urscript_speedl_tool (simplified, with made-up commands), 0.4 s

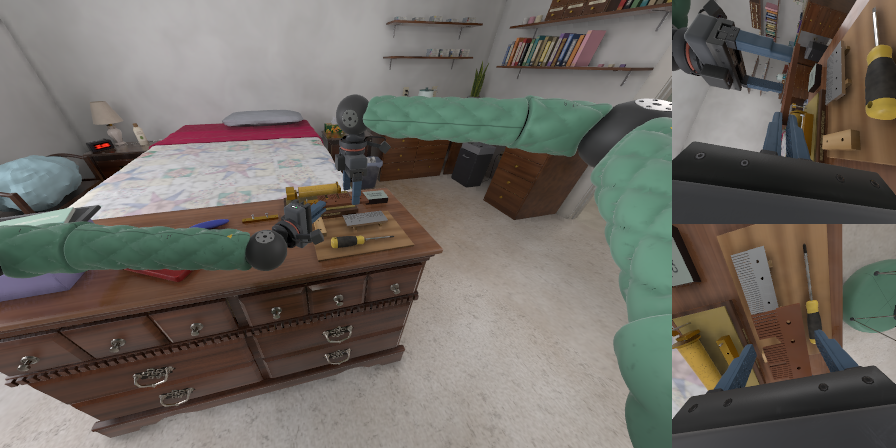R 44 311 590, 0 100 0, 24 0 -97, 82. L -42 330 538, 52 0 86, 0 100 0, 8. Base. Head -6 35. Camera 461, 0 58 81, 100 0 0

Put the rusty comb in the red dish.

right: speedl(in_tool([0.000, 0.000, 0.015, 0.00, 0.00, 0.00]), a=5)
right: rq_move(64)
left: speedl(in_tool([0.000, 0.000, 0.000, 0.00, 0.00, 0.00]), a=5)
left: rq_move(254)
set_base([0.000, 0.000, 0.000])
set_head([0.00, 0.00])
